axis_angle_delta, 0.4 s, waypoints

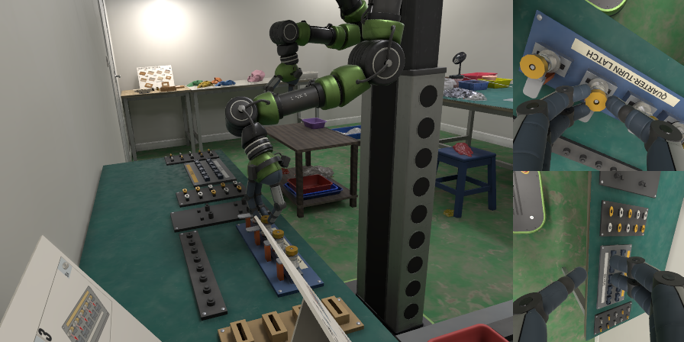R 225 -198 248, 47 7 -88, 87 12 48, 26, tips 0 -22 145, 12 21 147, -12 21 147. L 434 240 69, 0 -2 -100, -38 93 -2, 16, tips 0 17 145, 12 -17 147, -12 -16 147. Base. Camera 707 1006 450, -30 -90 -31, -94 33 -6

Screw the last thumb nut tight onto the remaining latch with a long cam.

right position: -0.1 0.0 0.0; gripper: 2.5; thumb: 0.0 0.1 0.0; index: 0.0 0.0 0.0; middle: 0.0 0.0 0.0
left position: 0.1 0.0 0.0; rotation: 0.01 0.00 -1.00 56.1; gripper: 0.1; thumb: 0.0 -0.7 -0.2; index: 0.0 0.8 -0.3; middle: 0.0 0.6 -0.2
base: 0.0 0.0 -0.1
